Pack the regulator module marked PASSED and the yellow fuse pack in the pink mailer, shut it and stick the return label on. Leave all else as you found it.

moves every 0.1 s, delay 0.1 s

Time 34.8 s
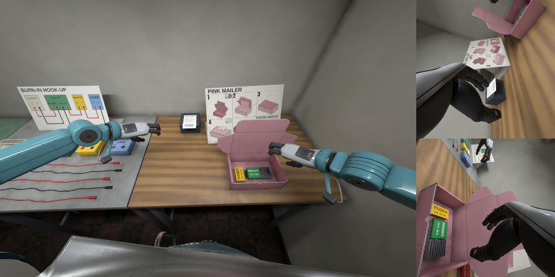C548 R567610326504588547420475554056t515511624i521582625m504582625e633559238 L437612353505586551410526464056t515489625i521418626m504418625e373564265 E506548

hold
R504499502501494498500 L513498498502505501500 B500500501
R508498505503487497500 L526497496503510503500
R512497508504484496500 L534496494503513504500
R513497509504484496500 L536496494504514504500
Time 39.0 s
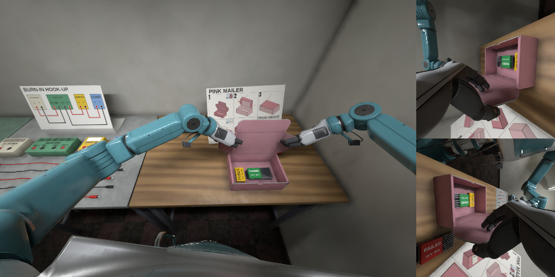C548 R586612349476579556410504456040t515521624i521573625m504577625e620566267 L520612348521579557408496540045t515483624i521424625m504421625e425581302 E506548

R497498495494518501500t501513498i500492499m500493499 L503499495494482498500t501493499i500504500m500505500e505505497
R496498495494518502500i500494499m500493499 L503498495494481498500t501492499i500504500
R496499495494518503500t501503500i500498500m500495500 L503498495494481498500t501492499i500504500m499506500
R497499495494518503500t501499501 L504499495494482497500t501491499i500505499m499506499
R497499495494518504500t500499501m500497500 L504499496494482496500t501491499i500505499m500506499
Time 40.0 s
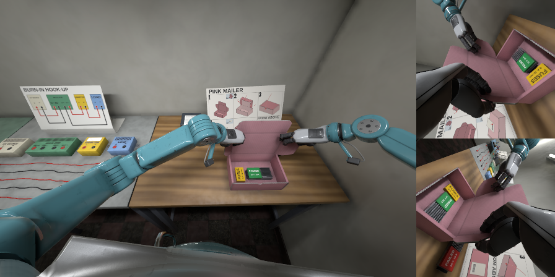C548 R584611344498590544402489519023t514530623i521564624m505572625e628561254 L522611343500590544403512477019t515468622i521438623m504430625e433591296 E506548

R495498497496517508500t501497501i500503501m500501501 L505499497496483492500
R495499497497517508500t502501500i500501500m499500500 L505499497498483492500t502497500i500500501
R495499497498517509500t502505499i500498500m499499500 L505499497498483492500t501499500m500502500
R494498497498517509500i500496499 L506498497498483491500m500500499
R494498498498518509500t502507499 L507498497499483491500t500499500i500501499m500499500
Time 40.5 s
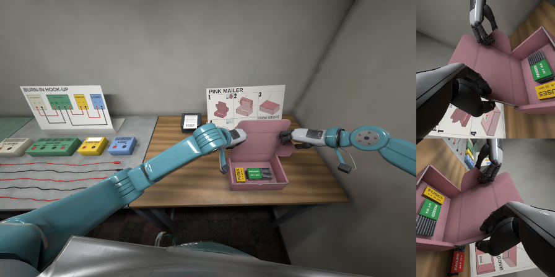C548 R581611342497592539415477548021t514531623i521563624m504571624e630559249 L525611341501592538418523448017t514468623i521439624m505434625e440597290 E506548

R494499498498518509500t502504499 L507499498500483491500
R494499498499517510500i500499500m500499500 L507499498500483491500i500501499
R493499498500517510500t502501500 L507499498501483491500m500499500
R492499499501517510500t502500501i500501501 L507499499501484491500t503498499
R492499499502517510500t502498501i500502501 L507499499502484491500e516507487
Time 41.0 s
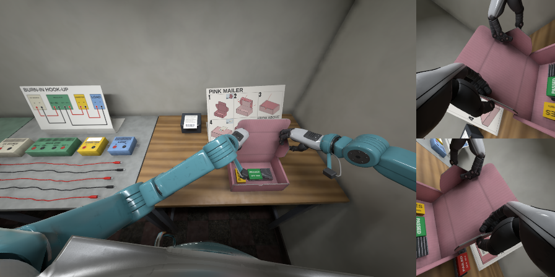C548 R578611341494592539439466571017t514533623i521561624m504569624e631559245 L528610340505592539443534426016t512468623i521440623m505434624e448603282 E506548

R493499500502514509500t502496501i500505501m500500501 L507499500503486492500t504498499e511503493
R498499500500503504500t502494501i500505501m500499501 L503499500502497497500e499499502
R503500500498491498500t502494501i500505501m500500501 L498500500499509502500i500499500m499498500
R506501501498485494500t502495500i500503500 L495500500497515505500t503498499m499498501
R507501501498484494500t502496500i500502500e503479510 L494500500497517506500t503499499m499497501
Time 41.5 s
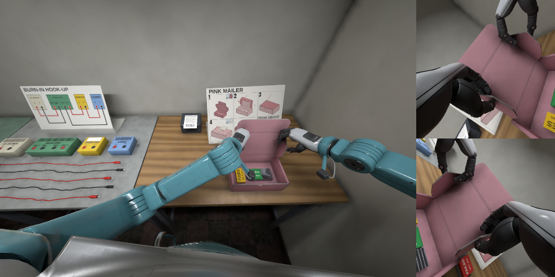C548 R576610341490591539445462574027t514526624i521567626m504568625e631561244 L530610340508591540449538423016t514468622i521440623m504433624e450604280 E506548

R507500501498484494500 L495500500498517506500t502499500i500499500m500497501
R506500501498484494500t502498500i500502500m500501500 L495500501498517506500t502500500i500499500m500497500
R504500500499483494500 L495500501499516506500t501500500
R505500501500483495500t501499500i500502500m500502500 L494501501499516506500t501501500i500498500m501498500
R505499501500483495500 L494500501499516505500t500501500m501499500
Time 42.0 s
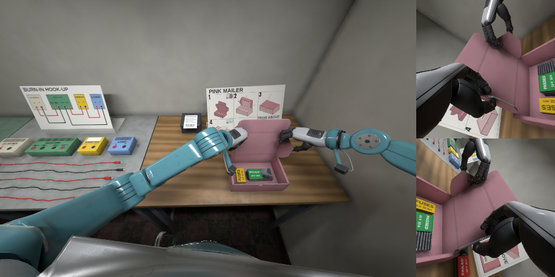C548 R580610341490593534422471555032t516522624i521569625m504569625e632556248 L527610340509593535424529441020t516469622i521438623m504429625e441600287 E506548

R504497500500485495500t501497500i500503500m500504500 L495498501500515505500t499503500i500497500
R504492498500491497500m500503500 L495492498500509503500t499503500
R504486495i500503500m500503500 L496486495t499503500
R504482494t500497500i500503500m500503500 L497482494t500508501i500493502m499497500
R503482494t499498500 L498483494t500511501i500492502
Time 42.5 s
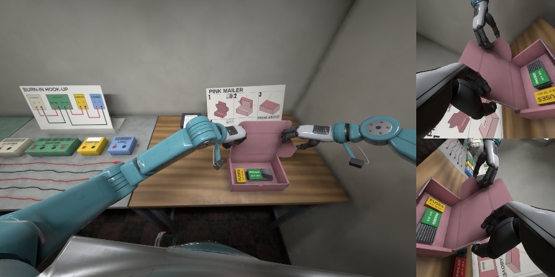C548 R582606340489594532412475541039t516519624i521573625m504573626e631556250 L524606339510594533414525455026t515473623i521435623m505429625e435595292 E506548

R502489497t499499500 L498489497t500508501i500492502m499497500
Rt499501500i500501500 L499496499t500504501i500495501
hold
hold
R499501496498503502500t500503500i500497500m500497500 L504493499498497498500t500496500i500502500m500502500
R498503492495507505500t500508500i500491500m500491500 L508486498496493495500t500494500i500505500m500508500
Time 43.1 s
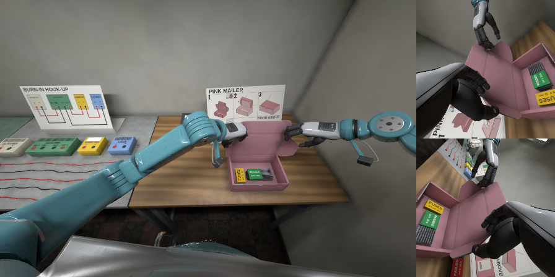C548 R583602339489594532412475541042t515518624i521575625m504575626e632554249 L524602338510594533414524455042t515482624i521425625m504425625e435593294 E506548

R497505488492511507500t500512500i500488500m500488500 L511479497494490493500m500506500
R496505486490513508500t500502500i500499500m500499500 L513475496493488491500t500496500i500504500e520495504
R496506486490514509500t501508499i500495499m500497499 L514473496492487491500t500496500i500504500m500504500e517489510
R495508486490514509500t500502500i500496500m500496500 L514474496492486490500i500504500e516487511
R494512486490514509500t500503500i500495500m500495500 L512477499492486490500t500496500e515488509
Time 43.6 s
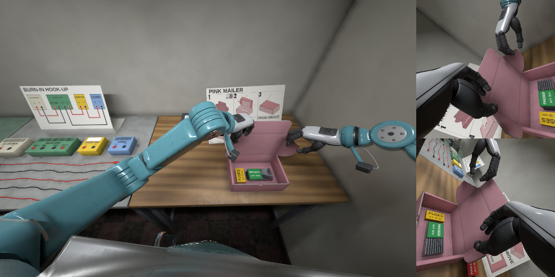C548 R581604333482596522425472561026t515527624i521567625m504568625e633553244 L530591336517595525427529438029t515476624i521431625m504432625e444591296 E506548

R493514486490513510500i500499500m500499500 L511480501492487491500m501500500e513489507
R492517486490513510500t500509498i500495498m500498499 L508486505492487491500t501491498i500505498m500502499e512493504
R492519487490514509500t500501500i500499500m500499500 L506492507492487491500t500499500i500501500m500500501e511498500
R492520488490514509500t500503499i500497499m500498499 L505494509493487490500t500494499i500504500m500502500e508498500
R492520487490514509500t501507498i500495499m500496499 L505494510493486490500t499503501i500498501m500499501e505494503
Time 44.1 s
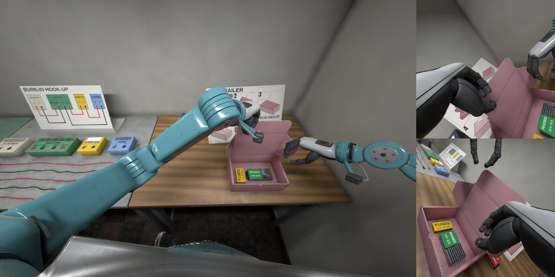C548 R576612325470595510448475582012t515534623i521560624m504562625e634552240 L535582337528595516450529418017t516468623i521437624m504435625e451587299 E506548

R492521487489514509500t500498501i500502501m500500501 L505493509492486491500e507495502
R491520487489514509500i500503501m500501501 L505494509492487491500t500504501e508495502
R492521487490514510500 L505494509492487490500e505493504
R492520487490514510500 L505495510493487490500e503491506
R491520487490514509500 L506498512493487491500e503491506
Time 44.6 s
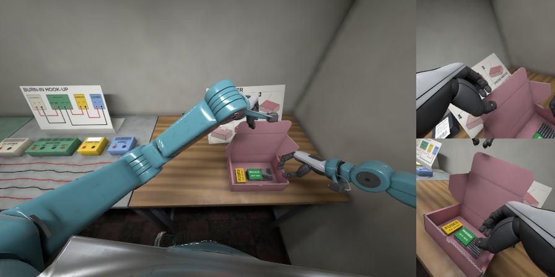C548 R572623318456590502474485595015t515532624i521562625m504562626e634554238 L538579341541590511477522405021t515471624i521435625m504435625e454584300 E506548

R492521487490513509500 L507503514493487491500t500497500i500502500m500503500e503492505
R494524489491512508500 L507512514493489492500i500501500m500501500e500495503
R495527492494509506500 L506520512495492494500t501491498i500505499m500503499e497500500
R497527495497505503500 L503524507498495497500t500498500i500503500m500503500e495505497
R499523498499502501500 L501523502499498499500t500494498i500503499m500503499
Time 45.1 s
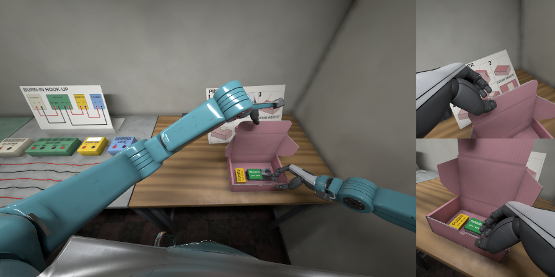C548 R567635311443582499496499600016t515531625i521562625m504562626e633560237 L542582348552585510500512401016t515468624i521437625m504436625e454581302 E506548

R500513500 L500514500t499502501i500500501m500501500
Lt500498500i500501500m500501500
R501500501 L500500500t501492498i500505499m500503499
Lt500499500i500503500m500503500
Lt500498501i500503501m500504501
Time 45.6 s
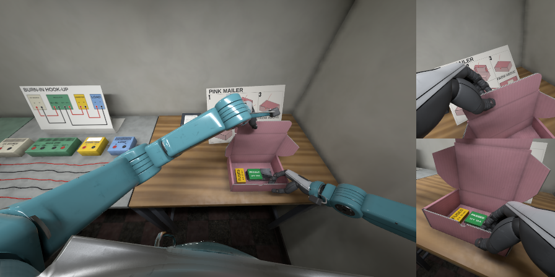C548 R567641311443582499498500600016t515531625i521562625m504562626e632564238 L542589349553584511502511401008t516464624i521440625m504440625e453583301 E506548

R500500500 Li500502501m500503501
Lt499498501i500505500m500505500
Lt500496500i500506500m500506500
Lt500495500i500506500m500505500
Lt501493498i500504498m500501499
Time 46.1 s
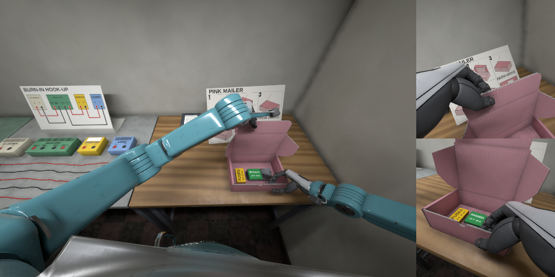C548 R567641311443582499498500600016t515531625i521562625m504562626e632564238 L542589349553584511502511401001t515461625i521445626m504446626e453583301 E506548

Lt501486494i499508495m500502497
L500501499502500500500t502479491i499511494m500504496
L500501495508500500500t502481492
L500501490515500500500i499513495m501507498
L500502487518500500500
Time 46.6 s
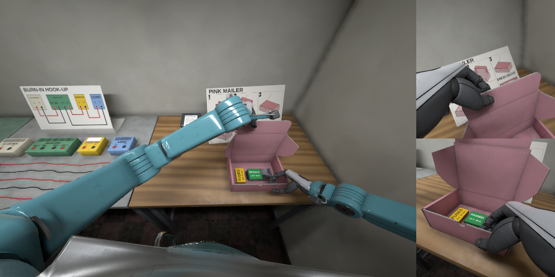C548 R567641311443582499498500600016t515531625i521562625m504562626e631564238 L542589348552584515502516401000t516459624i522446625m504446624e452584300 E506548

L500503487519500500500i498514494
L500505487519500500500
L500506487519500500500e491511493
L500508488519500500500
L500510490518500501500
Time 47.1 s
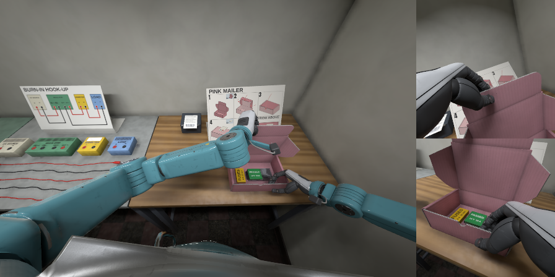C548 R567641311443582499498500600016t515531625i521562625m504562626e632564238 L542590342552574542502548412000t516459624i522445626m505447625e448591296 E506548

L500512490518500501500
L500514491518500501500
L500516492518500501500t499484494i498517493m500506497
L500518494518500501500e496507493
L500520496518499501500
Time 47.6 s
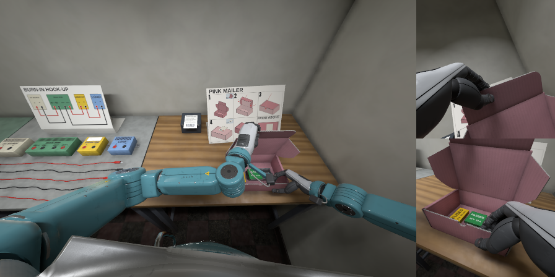C548 R567641311443582499498500600016t515531625i521562625m504562626e632564238 L542592337553555564502575434000t517457623i522443626m505447626e445596291 E506548

L500521498518499502500t499487494i499517493m500508495
L500522499518499502500t498488495i499519492
L500522500518500501500
L500520500518500501500
L500519500518499501500
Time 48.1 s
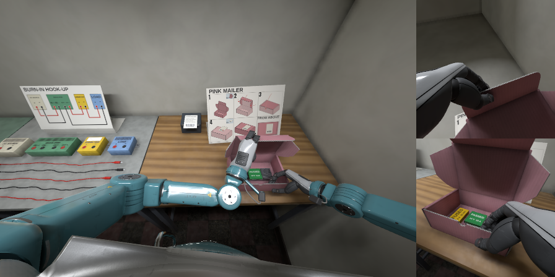C548 R567641311443582499498500600016t515531625i521562625m504562626e632564238 L543597335552530580501593464000t516457623i520444626m505444626e445599288 E506548

L499518501518499501500
L499517503518499501500t500485494i500515494
L499516504518500501500
L499515504517500501500
L500511503511500501500
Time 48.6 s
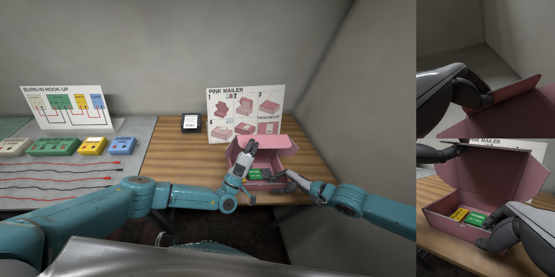C548 R567641311443582499498500600016t515531625i521562625m504562626e632564238 L543604334552502585500600497000t515458624i521446625m505444626e451600286 E506548

hold
hold
L499502503499499500500
hold
L500501503497499500500t501488495i499510496m500508496
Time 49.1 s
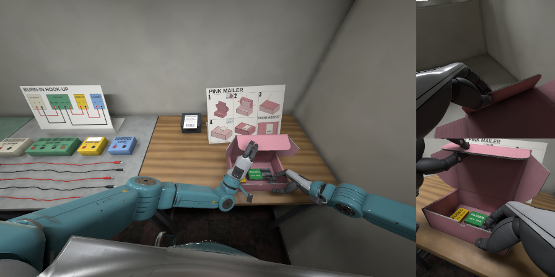C548 R567641311443582499498500600016t515531625i521562625m504562626e632564238 L543605334552493585500600508000t515459624i521446625m505444626e455599286 E506548

L499497501491499500500t500496499i500503499m500503499
L499492500484499500500t500501500i500499500m500499500
L499489499480499500500t500501500i500498500
L499488500480499500500t500501500i500498500m500498500
L500487502480500500500t500502500i500498500m500498500
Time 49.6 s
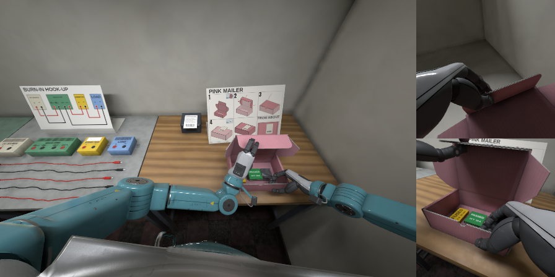C548 R567641311443582499498500600016t515531625i521562625m504562626e632564238 L543602333551512585501599485002t515460624i522444626m505442626e449600286 E506548

L500487504480500500500t500506500i500495500m500495500
L499488505480500500500t500512500i500489499m500489499
L499488506480499500500t500513500i499486498m500488499
L500487507480499500500t500510500i499487498m500493499e500496504
L500487507481500499500i500496500m500498500e502494507
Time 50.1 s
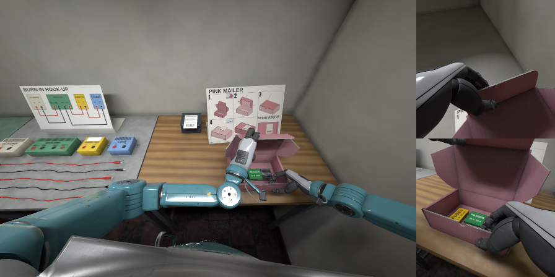C548 R567641311443582499498500600016t515531625i521562625m504562626e632564238 L542597335551542575501587451026t515472624i521431624m504431625e444601285 E506548

L498487505483500499500i500501501
L496488501486500500500i500504501
L491485492491500500500
L485484486t500504500i500498500m500497500
L477489487498501501500t500509500i500492500m500491500
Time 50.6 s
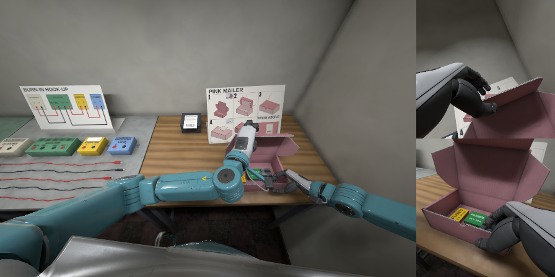C548 R567641311443582499498500600016t515531625i521562625m504562626e631564238 L540590334552558563502573431030t515475624i521431625m504430625e444599287 E506548

R500498500 L471497493496503501500t500511500i500490500m500490500e469498502
R501486501 L466504500492505502500e460493505
R503475501t500498500i500503500m500502500 L466507503490507503500e457489505
R509478502500499500500t500492500i500508500m500508500 L477506504491507503500
R515486503500498500500t500487500i500513500m500513500 L489505505493505502500
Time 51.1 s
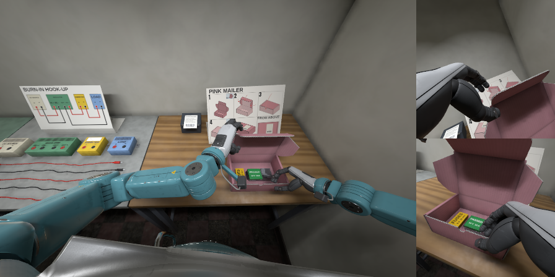C548 R568634311443582499498500600018t515530625i521563625m504563625e633561237 L524591332554567551493564423051t515486624i521421625m504420625e428597288 E506548

R519491505500498500500t500484500i500515500m500516500 L495506506494504502500
R520492506500498500500 L496507506494504502500
R521492506500497500500 L494506507493504502500
R527492508501496499500 L493507508492505502500
R533491510502495500500 L493509510490507502500
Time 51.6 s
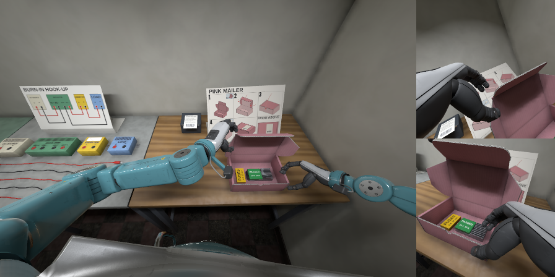C548 R579629314443582497494500600051t515514625i521580625m504580626e634554237 L521594334556574538485554417051t515487624i521420625m504420625e420593291 E506548

R536488517502493500500 L492510511489508503500
R534483528503490499500 L490512513488508504500
R529479538503487499500 L489514514486509504500
R524477545503486499500e489512540 L489515515485510504500
R513477546504484498500e485510548 L490515514485510504500
